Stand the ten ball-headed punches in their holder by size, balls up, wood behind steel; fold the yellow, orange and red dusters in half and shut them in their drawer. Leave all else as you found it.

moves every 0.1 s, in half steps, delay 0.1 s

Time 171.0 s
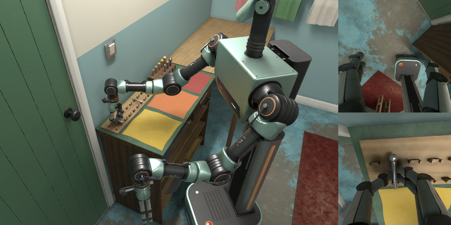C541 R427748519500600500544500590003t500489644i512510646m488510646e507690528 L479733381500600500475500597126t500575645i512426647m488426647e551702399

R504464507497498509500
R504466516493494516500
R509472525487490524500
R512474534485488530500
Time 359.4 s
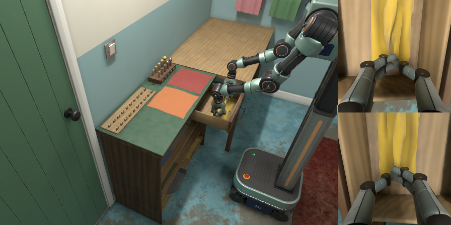C541 R607773608496597476410507543000t500495644i512502645m488507647e673673599 L585774562518596520589493454000t500505644i512495645m488492646e629673513

R489510503507502501500 L493512504500498506500
R492510503509502506500 L490510504501498510500
R494512503509502508500 L494512503501498510500
R494512503509502508500 L496512501501498510500
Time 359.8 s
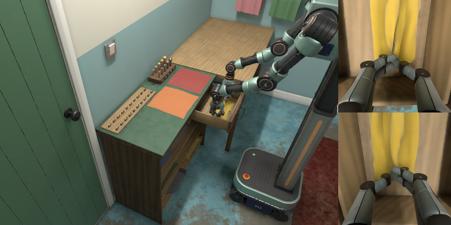C541 R605776609495598480410504544000t500495644i512502645m488507647e669671600 L582776563514597519589496455000t500505644i512495645m488492646e627672514

R496512501507502507500 L496510501501498510500
R496510501507502507500 L496508501503498508500
R496506501507502504500 L499506501501498507500
R499504499506500503500 L500504500500498506500
